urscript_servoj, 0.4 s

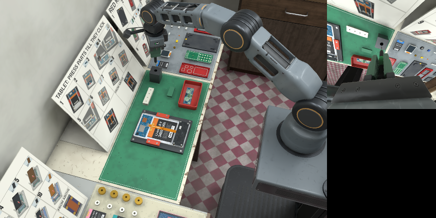R joints 20 57 54 1 70 -50, 634 -207 156, 1 1 -100, 50 -86 0, 13. Torso joints 522. Base. Camera 294 742 1121, 19 -57 -80, -96 -30 -1
servoj([0.3494, 0.9888, 0.9344, 0.0123, 1.2143, -0.8810])
rq_move(219)
set_torso([0.522])
set_base([0.000, 0.000, 0.0000])

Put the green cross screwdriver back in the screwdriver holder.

servoj([0.3484, 1.0533, 0.9378, 0.0127, 1.1468, -0.8897])
rq_move(236)
set_base([0.000, 0.000, -0.0001])
